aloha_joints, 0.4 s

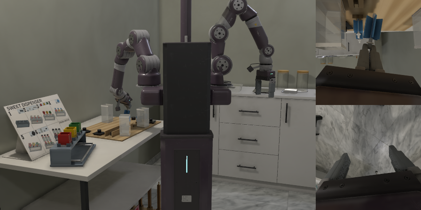R joints 91 -6 27 131 0 28 -25, 55 -417 298, 0 0 -100, 92 40 0, 94. L joints 36 32 69 59 -71 -43 11, 520 348 146, 76 -24 -60, 43 88 18, 6. Torso joints 788. Base. Camera -1793 87 592, 98 3 -19, 3 -100 -1
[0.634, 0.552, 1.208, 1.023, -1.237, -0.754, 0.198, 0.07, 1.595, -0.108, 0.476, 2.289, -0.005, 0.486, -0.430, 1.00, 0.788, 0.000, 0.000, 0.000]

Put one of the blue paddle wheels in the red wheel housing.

[0.627, 0.361, 1.207, 1.157, -1.342, -0.505, 0.104, 0.00, 1.596, -0.108, 0.475, 2.289, -0.004, 0.487, -0.432, 1.00, 0.788, 0.000, 0.000, 0.000]
